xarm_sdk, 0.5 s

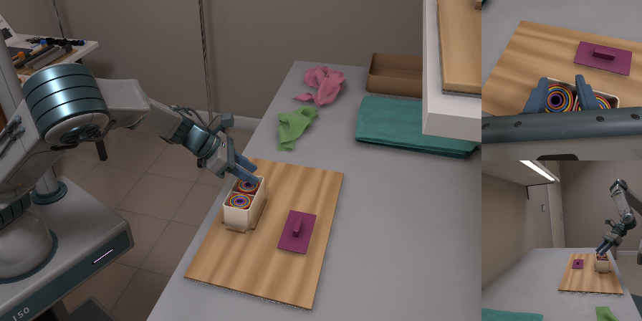R 339 471 119, 54 52 -67, 69 -73 -1, 38. Camera 877 -156 761, -55 60 -59, 76 65 -4
arm.set_servo_cartesian([338.9, 471.0, 118.5, -179.2, -48.1, 42.8])
arm.set_gripper_position(295)

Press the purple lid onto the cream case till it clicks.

arm.set_servo_cartesian([394.1, 468.9, 119.4, -177.5, -29.7, 34.3])
arm.set_gripper_position(558)
